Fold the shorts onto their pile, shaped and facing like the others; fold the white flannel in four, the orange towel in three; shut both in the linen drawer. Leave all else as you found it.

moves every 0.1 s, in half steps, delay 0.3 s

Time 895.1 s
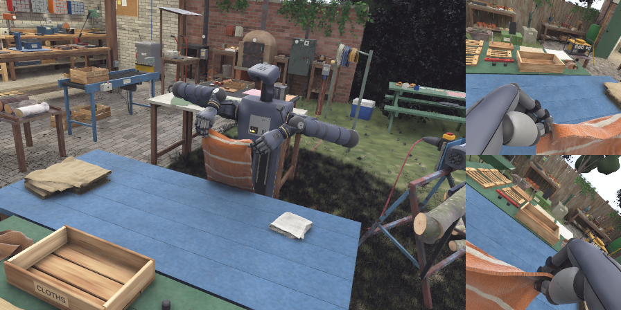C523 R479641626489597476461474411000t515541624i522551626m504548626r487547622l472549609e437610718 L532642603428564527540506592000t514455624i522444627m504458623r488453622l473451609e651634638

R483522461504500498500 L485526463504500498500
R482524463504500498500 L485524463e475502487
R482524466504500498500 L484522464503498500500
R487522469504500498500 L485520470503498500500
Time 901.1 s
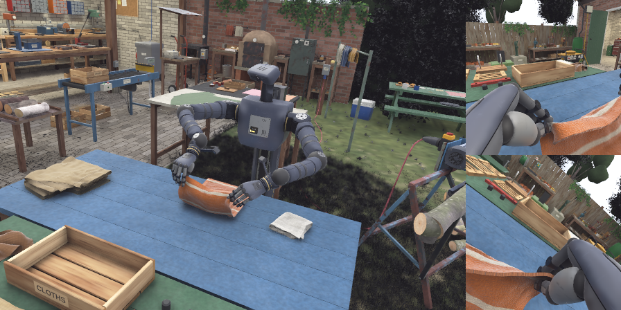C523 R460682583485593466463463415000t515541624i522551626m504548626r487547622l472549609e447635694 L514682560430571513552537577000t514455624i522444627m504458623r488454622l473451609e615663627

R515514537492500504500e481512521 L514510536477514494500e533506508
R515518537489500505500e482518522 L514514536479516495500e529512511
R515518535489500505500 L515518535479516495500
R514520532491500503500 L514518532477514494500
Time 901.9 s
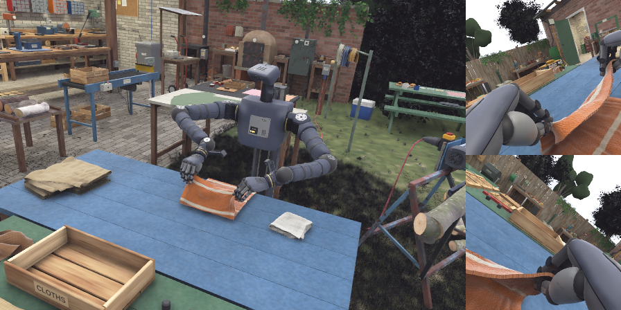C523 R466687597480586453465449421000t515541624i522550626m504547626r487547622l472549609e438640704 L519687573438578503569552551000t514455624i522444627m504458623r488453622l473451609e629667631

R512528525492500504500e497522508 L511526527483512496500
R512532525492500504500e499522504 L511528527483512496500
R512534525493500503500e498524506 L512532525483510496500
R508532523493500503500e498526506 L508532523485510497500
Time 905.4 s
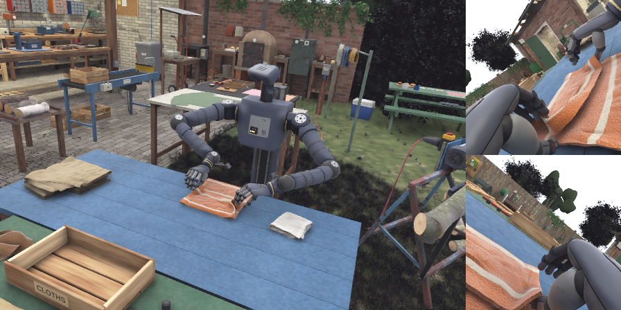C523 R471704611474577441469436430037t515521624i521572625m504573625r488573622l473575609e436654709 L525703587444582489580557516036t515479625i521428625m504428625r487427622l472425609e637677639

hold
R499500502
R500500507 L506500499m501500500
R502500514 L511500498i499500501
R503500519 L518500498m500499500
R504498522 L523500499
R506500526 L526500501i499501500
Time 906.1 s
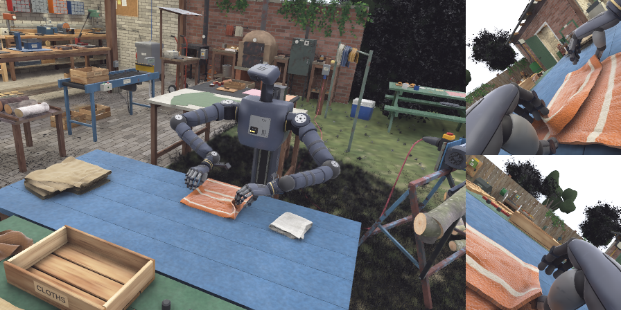C523 R471704611474577441469436430037t515521624i521572625m504573625r488573622l473575609e436654709 L526704587444582489580557516036t515479625i521428625m504428625r487427622l472425609e637678639

R508500527e493496510 L525498503
R508500527 L523498506i499502499
R507498525 L520500509
R507498525 L516498511m501500500
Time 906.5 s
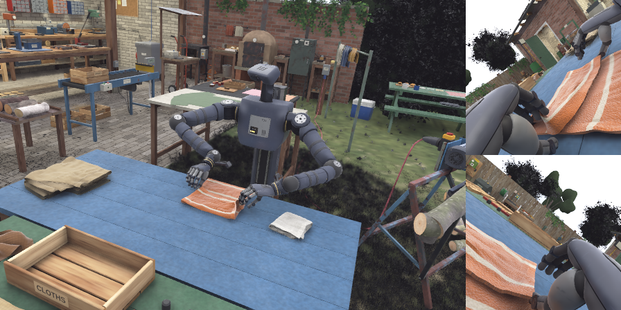C523 R472704617474577441469436430037t515521624i521572625m504573625r488573622l473575609e435655712 L531704587444582489580557516037t515479625i521427626m504428625r487427622l472425609e640678641

R508494523 L515494513
R508488523 L516488516
R508486523 L516486519e527480507
R508484520 L515484520
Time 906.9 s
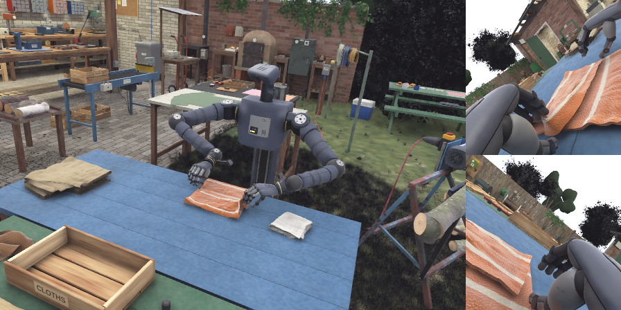C523 R474703622474577441469436430037t515521624i521572625m504573625r488573622l473575609e433655714 L535703589444582489580557516037t515479625i521428626m504428625r487427622l472425609e645677643

R506482516 L512484521
R506484512 L509486518
R504488508 L506490512
R502494504e498490499 L503494507
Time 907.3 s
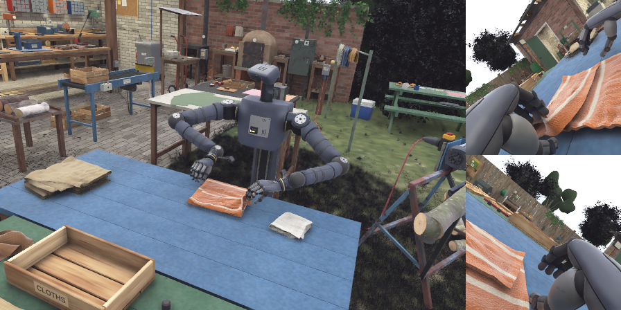C523 R476701626474577441469436430037t515521624i521572625m504573625r488573622l473575609e432654716 L538701592444582489580557516036t515479625i521428626m504428625r487427622l472425609e650674644

Li500502499
Lm500499501
hold
hold
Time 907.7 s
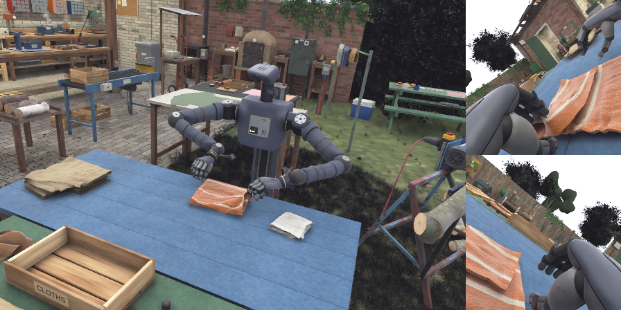C523 R476698628474577441469436430037t515521624i521572625m504573625r488573622l473575609e432653716 L540698595444582489580557516036t515479625i521428626m504428625r487427622l472425609e653672645

Li499501500
R500496500 L500496500m501498500
R500486500e500486500 L500484500e502486501
R500468500e500470500 L502468501e502468501
R502454501e500458500 L502454501e502456501
R500446503e499452502 L500446500e503452500
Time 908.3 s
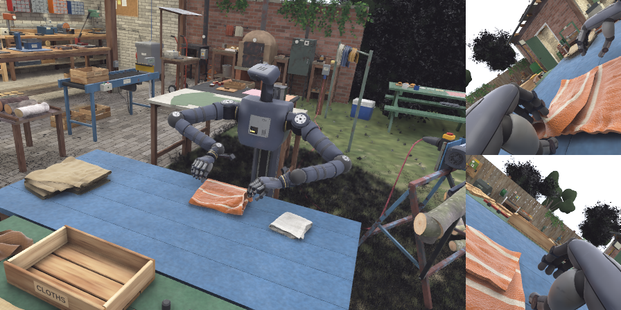C523 R477698628474577441469436430037t515521624i521572625m504573625r488573622l473575609e432652716 L540698595444582489580557516036t515479625i521428625m504428625r487427622l472425609e653672645

R500450500e499454502 L500450500e501454498
R498456499e500458500 L500456500e502458501
R500458500e500458500 L500458500e502458501
R500460500e500460500 L500462500e500460500
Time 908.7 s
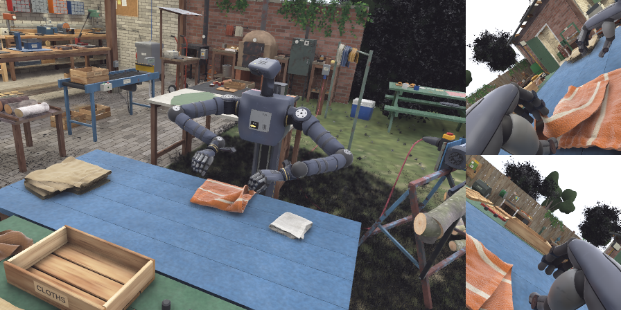C523 R477687628474577441469436430037t515521624i521572625m504573625r488573622l473575609e432644716 L540687595444582489580557516037t515479625i521428625m504428625r487427622l472425609e653663645

R500472500e501466498 L500472500e499466502
Re500482500 Lm500498500
hold
hold
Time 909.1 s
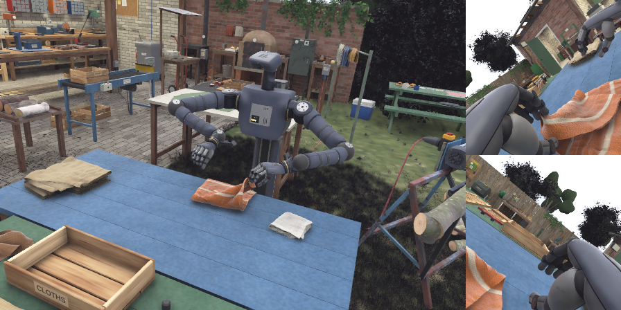C523 R477679628474577441469436430037t515521624i521572625m504573625r488573622l473575609e431635716 L540680595444582489580557516037t515479625i521428625m504428625r487427622l472425609e653654645

L500498500i499502500
hold
hold
hold
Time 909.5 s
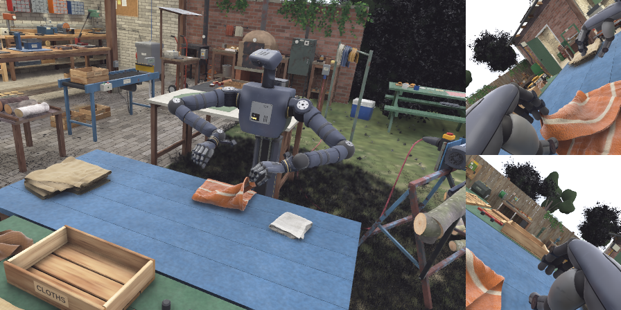C523 R477678628474577441469436430037t515521624i521572625m504573625r488573622l473575609e432633716 L540678595444582489580557516037t515479625i521427625m504427625r487427622l472425609e652652645

R502500501t500499500i500501500m500501500r500501500l500501500 Lm501499500
R509500504t500495500i500505500m500504500r500505500l500505500 Li500502500
R519502511
R529504515
R535508517
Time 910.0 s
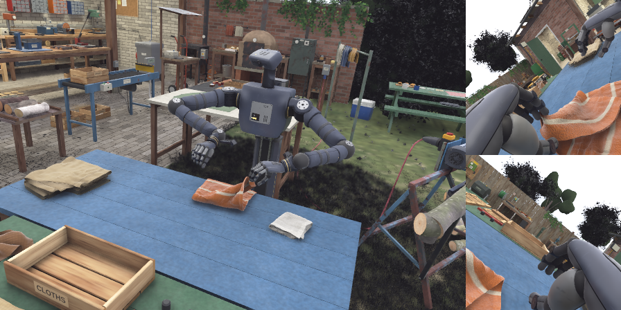C523 R477678628474577441469436430037t515521624i521572625m504573625r488573622l473575609e432633716 L540678595444582489580557516037t515479625i521427625m504427625r487427622l472425609e653652645

R541510519e518514474
R545514519e521516470
R546516518e523522470 Li499502500m500500501
R545518516e525524471
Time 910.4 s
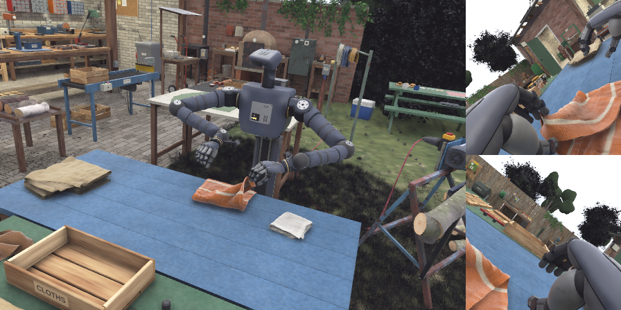C523 R481679631474577441469436430045t515516624i521577626m504577625r488578622l472580609e434635713 L540678595444582489580557516037t515479625i521428626m504427625r487427622l472425609e653652645

R543518515
R543520515
R541524514497500500500
R541524511494500501500 Lm500499500
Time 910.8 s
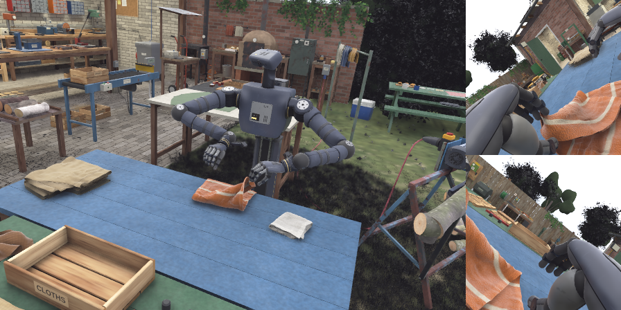C523 R492683635474577441469436430046t515516624i521577626m504577625r488578622l473580609e439640707 L540678595444582489580557516036t515479625i521428626m504428626r487427622l472425609e653652645

R540528509494500501500 Li499501499
R539532507496500502500e536530476 Lm501498500
R535532505496500502500e535526478 Lm501498500
R531530505496500502500
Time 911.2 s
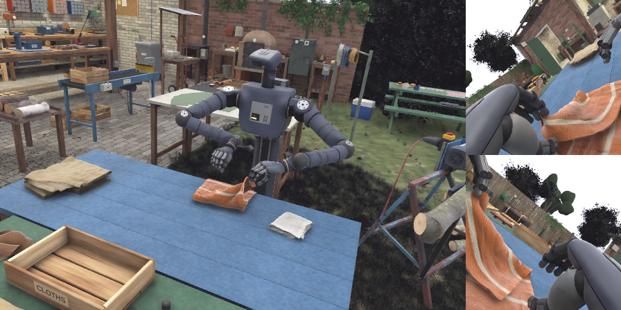C523 R501687638474575440469434431046t515516624i521577626m504577625r488578622l472580609e445647702 L540678595444582489580557516036t515479625i521428626m504428626r487427622l472425609e653652645

R525526506496498502500 Li500501500
R518518503e515528503
R509510501497500500500
hold
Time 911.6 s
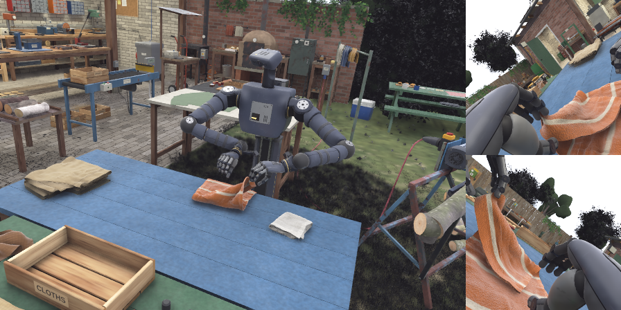C523 R509694639473573437470432433046t515516624i521577626m504577625r488578622l472580609e453653698 L540678595444582489580557516036t515479625i521428625m504428625r487427622l472425609e653652645

R500500500500500500500
R500500500
Rt500496500i500504500m500504500r500504500l500504500
R503500495498502499500t500488500i500512500m500513500r500512500l500509500
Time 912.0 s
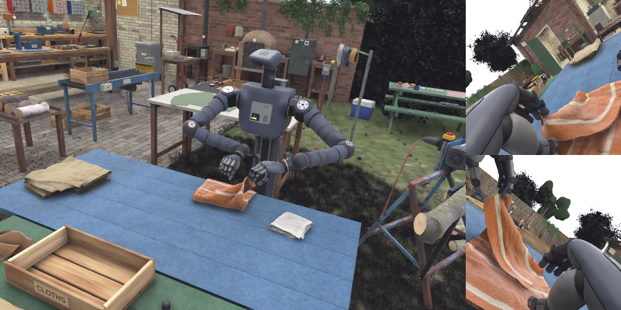C523 R511697639472571436471430435046t515516624i521577626m504577625r488578622l472580609e455657698 L540678595444582489580557516037t515479625i521428625m504427625r487427622l472425609e653652645

R511500488498504496500t500480500i500520500m500520500r500518500l500515498
R515500481496506495500t500479500i500518500m500521500r500520500l500515496 Lm500499500
R519498477495508494500
R521500473493510493500i500506500m500506500l500506497 Li499501500
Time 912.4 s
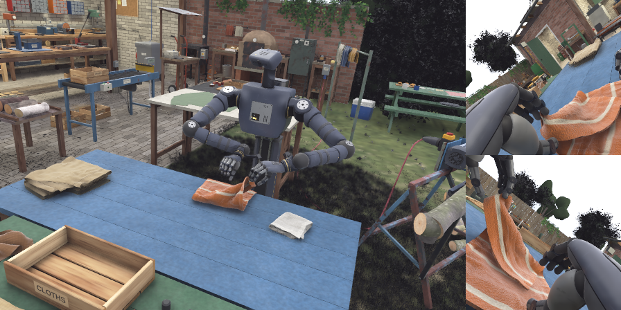C523 R512697639472571436470430435060t515509624i521585626m504585625r488585622l472587609e455658698 L540678595444582489580557516037t515479625i521428625m504427625r487427622l472425609e653652645

R523500470492510490500
R522500469491510492500e532532500
R519500469491510492500e533542508
R516500470491510492500e534542511
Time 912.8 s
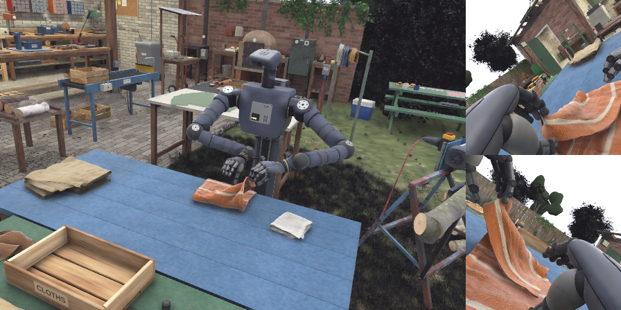C523 R516697633472570435462429440095t515491624i521601626m504602625r488602622l473598606e461661696 L540678595444582489580557516037t515479625i521428625m504427625r487427622l472425609e653652645

R515500469494510491500e535538510 Li499501499
R512500469494510491500e535534510
R511500471491510492500e534534511
R507500473491510492500e534530511
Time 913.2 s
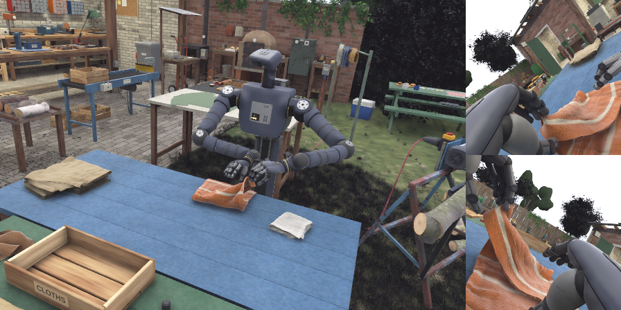C523 R520697626471568433453429448095t515491624i521602625m504602625r488602622l472599605e468669696 L540678595444582489580557516037t515479625i521428626m504427625r487427622l472425609e653652645

R504500473491510492500e529520503
R499500473491510492500
R497500473491510492500 Lm501499501
R494500474495506494500 Li500501501
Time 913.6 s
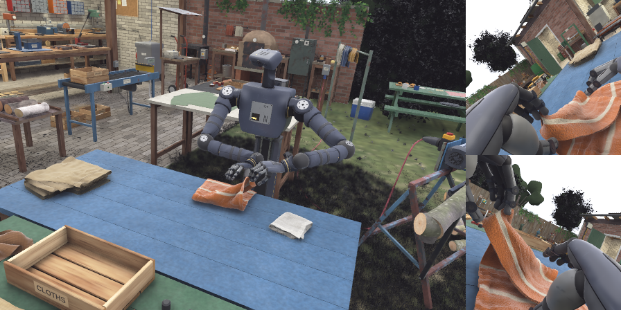C523 R522697620471567432445430455095t515491624i521602625m504602625r488602622l472599605e476676698 L540678595444582489580557516037t515479625i521428625m504428625r487427622l472425609e653652645

R491500474498504496500
R488500475
R488500475498500499500
R488500472 Lm501500500
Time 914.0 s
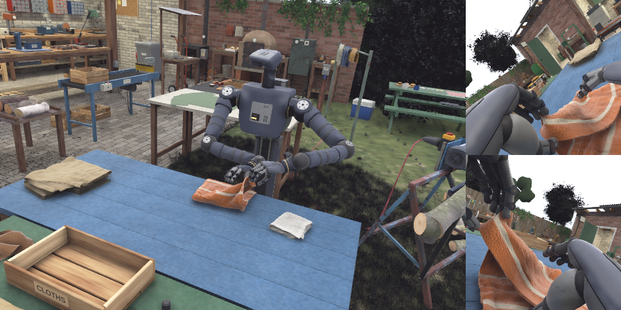C523 R521697614470565430439431462095t515491624i521602625m504602625r488602622l472599605e481677697 L540678595444582489580557516037t515479625i521427625m504427626r487427622l472425609e653652645

R486500471
R486500471e501488488 Li499502499
R488502472e502486487 Lm500500499
R487502469 Lm500500499
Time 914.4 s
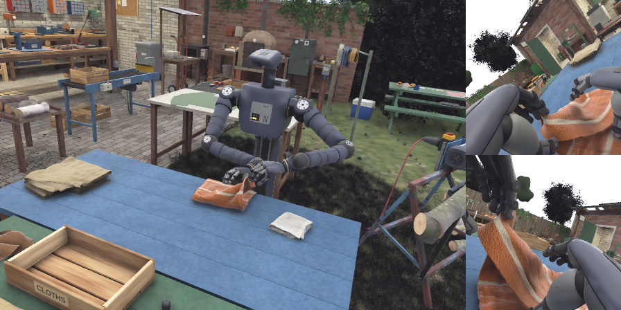C523 R518697608470565430438431463095t515491624i521602625m504602625r488602622l472599605e481676696 L540678595444582489580557516037t515479625i521427626m504427626r487427622l472425609e653652645

R485502470
R486502471
R488502475
R492502480
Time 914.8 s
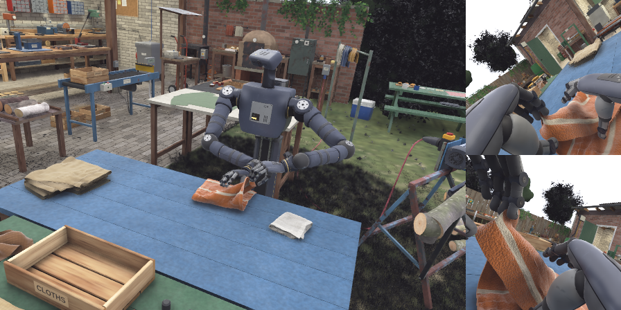C523 R515697601470565430438431463095t515491624i521602625m504602625r488602622l472599605e482674694 L540678595444582489580557516036t515479625i521428625m504428625r487427622l472425609e653652645

R493502485
R496500492
Li499500500
hold
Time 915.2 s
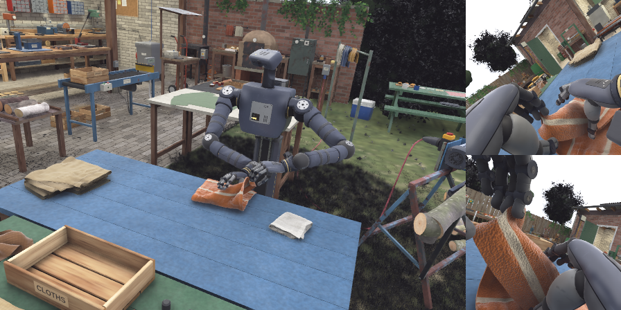C523 R513698596470565430438431463095t515491624i521602625m504602625r488602622l472599605e483673692 L540678595444582489580557516036t515479625i521428625m504428625r487427622l472425609e653652645

hold
R501498508 Lt500494500i500505500m500504500r500505500l500505500
R506496516 Li500504500
R509494526 Li500505500m500505500r500505500l500505500
R512492532 Lt500495500i500505500m500505500r500505500l500505500
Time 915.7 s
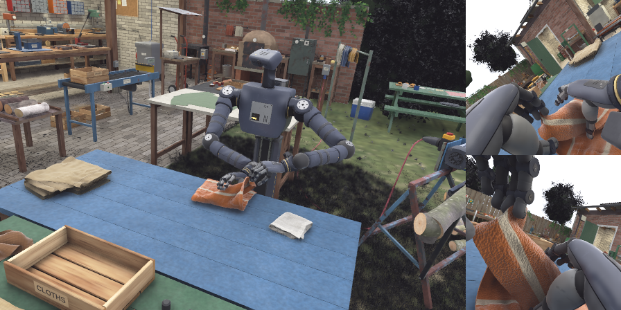C523 R513698595470565430438431463095t515491624i521602625m504602625r488602622l472599605e483672692 L540678595444582489580557516037t515479625i521428625m504428625r487427622l472425609e653652645

R513492538e489504509 Lt500495500m500505500r500505500l500505500
R510492541e487504508 Lt500495500i500505500m500505500r500505500l500505500
R506492541e486506510 Lt500495500i500505500m500505500r500505500l501505500
R506494541e489508512 Lt500495500i500505500m500505500r500505500l501505500
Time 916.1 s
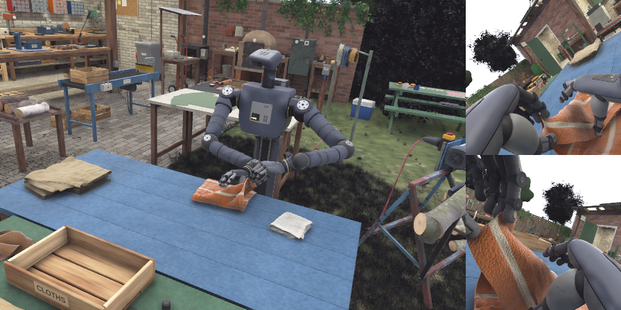C523 R515696601470565430438431463095t515491624i521602625m504602625r488602622l472599605e482674694 L540678595444582489580557516023t515472625i521434625m504434625r487434622l472432609e653652645

R504494539e489508512 Lt500495500i500505500m501505500r500505500l500505500
R504496539e489508512 Lt500495500i500505500m501505500r500505500l500505500
R504498539e489508512 Lt499494500i500506500m500506500r500505500l500505500
R503498538e490508515 Lt499494500i500506500m500506500r500505500l500505500
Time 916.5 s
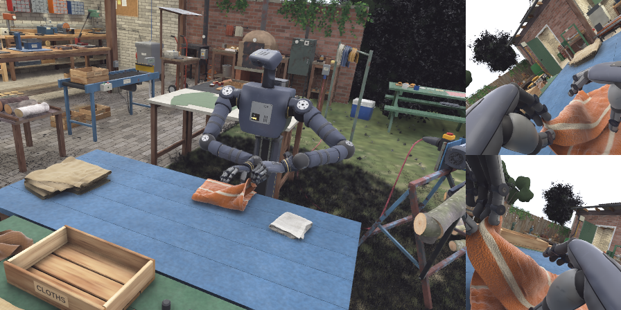C523 R516695610470565430438431463095t515491624i521602625m504602625r488602622l472599605e479675696 L540678595444582489580557516012t516466625i521439626m503439626r487440622l473438609e653652645

R500500539e493518524 L495494504t500494499i499507499m500506499r500506500l500505500
R497500539e494528533 L490488508t500492499i499508499m500507499r500506500l500505500
R493500541e494532540 L482480512i499508498m500507499r500506500l500505500
R490500542e494530544 L474472516t500497499i500508498l500504500
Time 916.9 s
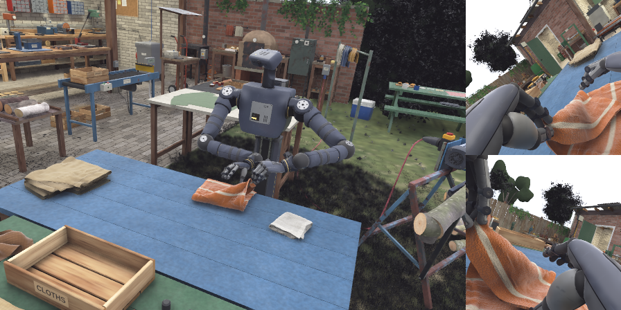C523 R517694619470565430438431463095t515491624i521602625m504602625r488602622l472599605e476677699 L540678595444582489580557516002t515461625i522444626m504445626r487446622l472445609e653652645

R488500538e494528544 L468466522t502480492i499512495m501505497
R490500532e496526541 L466466520t505464483i498521491m501508495
R491500523e499522533 L469468520t507453473i496526487m501510494
R494500515e502516526 L472470519
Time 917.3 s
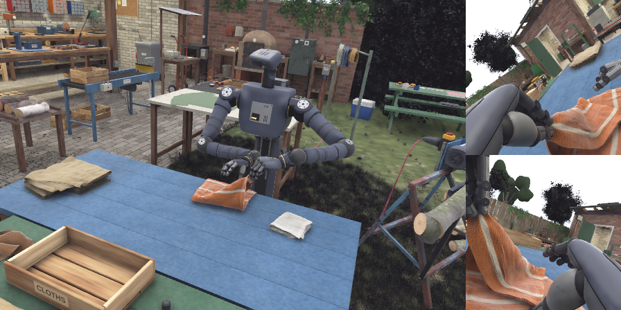C523 R515694628470565430438431463095t515491624i521602625m504602625r488602622l472599605e474683708 L535673598444582489580557516000t514462626i522447626m504452625r487453622l472450609e652649643

R496502512e503512519 L475472519i497529486
R496502509e503510517 L476474520t506463477
R496502509 L475476522i496526487
R497504508 L474474521t505463476
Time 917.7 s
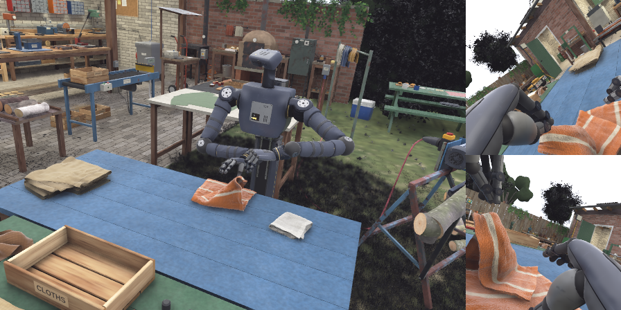C523 R514694632470565430438431463095t515491624i521602625m504602625r488602622l472599605e474688715 L529667602444582489580557516000t515452623i523448626m506452625r487453622l472451609e649645640

R498504506e503506509 L476476520t500495497i498507497m497500499r500496500l500496500
Re507510515 L480480518t500495498
R499502502 L484484516t501492497i499508497m498501499
R499502502e509510511 L488486511t504477489i498517493m500506497
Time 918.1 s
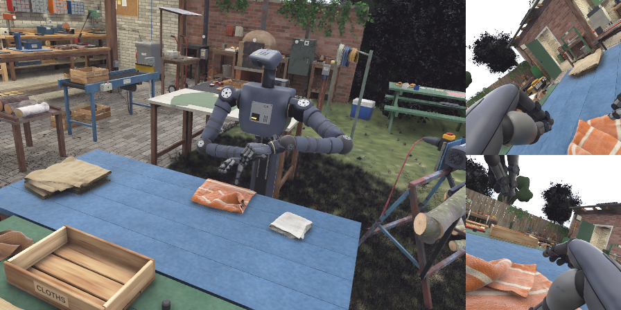C523 R513695634470565430438431463095t515491624i521602625m504602625r488602622l472599605e474689718 L524662606444582489580557516000t515452623i522448626m507452625r487453622l472451609e646643637

Re508510510 L494492505t503482491i499513494m500504498
Lt501492496i499508497m500502499
Lt501498498i499505498m500500501
Lt500501499i498503499m500499500
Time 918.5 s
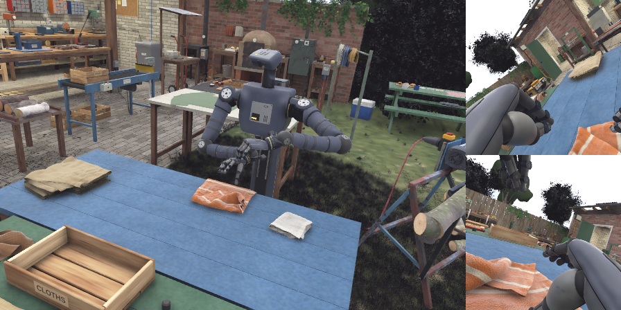C523 R513696634470565430438431463095t515491624i521602625m504602625r488602622l472599605e475691721 L520658609444582489580557516000t514453623i522447626m504451625r487449622l472447609e644642636

Lt500502500i499502500m500499501
L500500500500498500500m500499500
Rt500504500i500497500m500496500r500497500l500497502 L500502500
R498498503502498501500t500512500i500488500m500488500r500489500l500490504 L507508507500496500500t499508501i501495501m499491502r500492501l499493502
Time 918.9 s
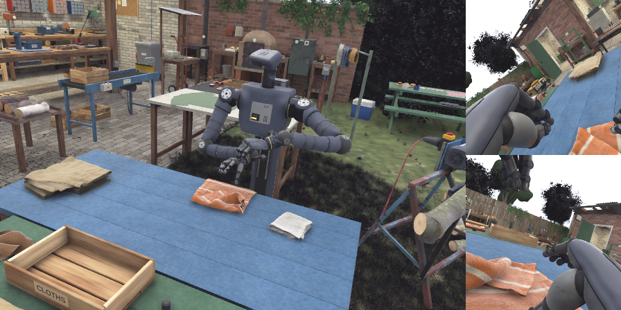C523 R513696634470565430438431463095t515491624i521602625m504602625r488602622l472599605e475692721 L520658609444582489580557516000t514454623i522448626m503451625r487449622l472447609e643642636

R493498507502496504500t500512500m500488500r500489500 L515514513499494502500t499525502i501479502m499475503r499481502l498483503
R489496512504492505500t500511500i500490500m500489500r500489500 L523520519499490502500t500536501i502465501m498469502r500471500l499472501
R485496514504488505500t500505500i500497500m500495500r500496500 L528526522499488502500t500532500i500471499m501472499r500471499l501475499
R483496515505486506500t500505500m500499500r500497500 L532532527498484503500t501519499i498483498m501483498r501481498l501483498
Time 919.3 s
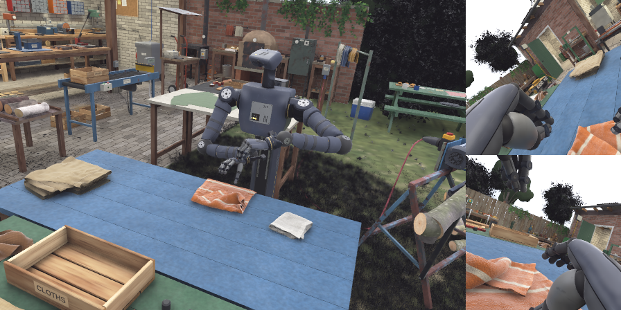C523 R512695635470565430439431462080t515499625i521594626m504594625r488595622l472593608e475692721 L521659610444582488580557518000t514459623i523445627m503446626r487445622l471443611e644643636

R480498518505486506500t501515500i500493500m500497500 L534538528498482503500i498494498l502490498
R480496522505486506500t500502500i500500499m500499500 L533540530499482502500i498498499m501497499
R478498521507484507500t500497500i500499500 L531540529499482502500i499500499
R476498520506484509500i500502500m500501500e450474523 L529542528498482503500
